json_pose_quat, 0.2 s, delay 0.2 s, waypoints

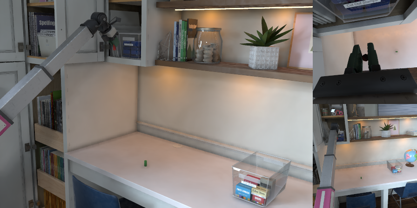R 18 977 682, -3 68 -73, 100 3 0, 15. Camera 1510 -387 769, -63 74 -22, 76 65 2
{"arm": {"position": [0.018, 0.977, 0.682], "rotation": [0.264, -0.648, -0.668, -0.252], "gripper": 0.015}}

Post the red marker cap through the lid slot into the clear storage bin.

{"arm": {"position": [-0.003, 0.986, 0.772], "rotation": [0.275, -0.651, -0.654, -0.270], "gripper": 0.010}}
